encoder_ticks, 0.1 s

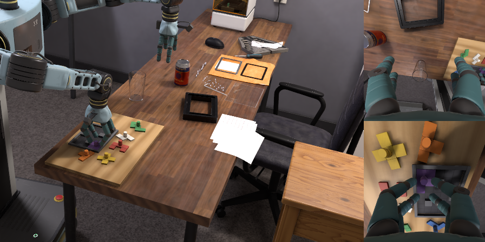R joints 104 37 -120 114 92 -66 -100, 409 -124 789, -1 0 -100, -99 12 1, 26, tips 19 -22 131, 19 21 131, -19 18 130, -19 -18 130. L joints 105 39 -92 71 99 -101 123, 561 247 990, 0 0 -100, 0 -100 0, 112, tips 19 66 131, 19 -66 131, -19 -66 131, -19 66 131. Torso joints 605. Base. Camera 839 -1372 1659, -10 85 -51, 98 17 9
3227,2471,681,3340,3093,1299,908,26,19,-22,131,19,21,131,-19,18,130,-19,-18,130,3240,2491,1003,2860,3169,902,3448,112,19,66,131,19,-66,131,-19,-66,131,-19,66,131,605,0,0,2048

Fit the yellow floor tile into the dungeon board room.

3228,2471,682,3341,3093,1298,908,25,19,-21,131,19,21,131,-19,21,131,-19,-21,131,3240,2491,1003,2860,3169,902,3448,112,19,66,131,19,-66,131,-19,-66,131,-19,66,131,605,0,0,2048
